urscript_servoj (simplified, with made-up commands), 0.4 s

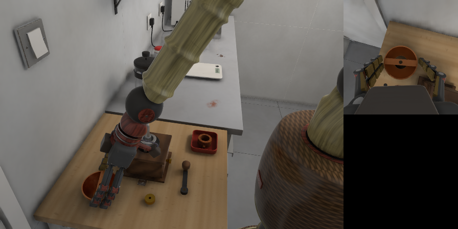R joints -14 19 39 91 -4 6 4, 670 156 50, 42 10 -90, 23 -97 0, 109. Torso joints 258. Camera 465 588 608, 5 -81 -58, -99 -9 4
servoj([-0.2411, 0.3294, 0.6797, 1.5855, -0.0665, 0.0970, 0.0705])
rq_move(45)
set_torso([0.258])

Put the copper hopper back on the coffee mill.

rq_move(84)
